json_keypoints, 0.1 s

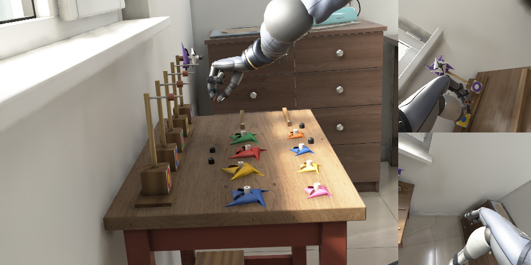R 545 -226 419, 0 0 -100, 100 0 0, 96, tips 15 -12 123, 21 106 124, 4 106 125, -13 107 122, -28 104 102. L 637 208 95, 35 33 -88, -93 4 -36, 5, tips 15 -35 124, 24 -55 126, 7 -55 125, -10 -41 59, -22 -41 54. Base. Camera -214 1243 393, 64 -71 -29, -76 -65 -8
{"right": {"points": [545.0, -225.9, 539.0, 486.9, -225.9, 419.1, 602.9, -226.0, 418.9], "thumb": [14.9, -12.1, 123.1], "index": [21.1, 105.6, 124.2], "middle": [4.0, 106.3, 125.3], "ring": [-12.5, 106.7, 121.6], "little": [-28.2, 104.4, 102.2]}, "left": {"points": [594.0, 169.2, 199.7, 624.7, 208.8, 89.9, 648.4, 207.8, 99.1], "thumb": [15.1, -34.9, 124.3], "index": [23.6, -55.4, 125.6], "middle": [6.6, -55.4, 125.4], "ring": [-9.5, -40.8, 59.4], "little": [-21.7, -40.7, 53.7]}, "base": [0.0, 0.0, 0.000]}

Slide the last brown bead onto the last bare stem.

{"right": {"points": [544.9, -225.8, 539.0, 486.8, -225.8, 419.0, 602.8, -225.9, 418.9], "thumb": [14.9, -12.0, 123.1]}, "left": {"points": [572.4, 166.4, 207.6, 618.6, 217.4, 108.9, 636.3, 215.2, 118.0], "thumb": [15.9, -41.7, 122.2], "index": [23.0, -52.0, 124.2], "middle": [6.3, -51.8, 123.9], "ring": [-9.6, -40.5, 60.0], "little": [-21.5, -40.7, 53.6]}}
